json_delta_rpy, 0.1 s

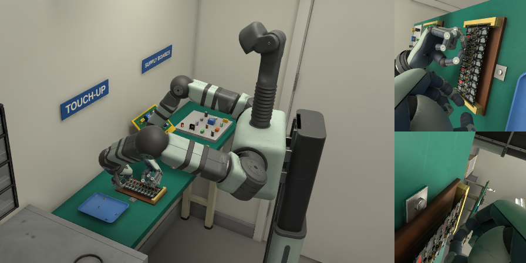R 430 -32 35, 21 79 -57, -97 25 -1, 0, tips 14 32 90, 16 44 92, 6 37 58, -8 35 51. L 521 31 77, 37 -15 -92, 52 85 7, 4, tips 14 -27 91, 15 -51 92, 5 -37 62, -8 -34 55. Base. Camera 89 1257 1049, 11 -86 -49, -98 -18 8

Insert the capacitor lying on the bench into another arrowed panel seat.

{"right": {"position": {"x": -0.1, "y": -0.3, "z": -0.4}}}
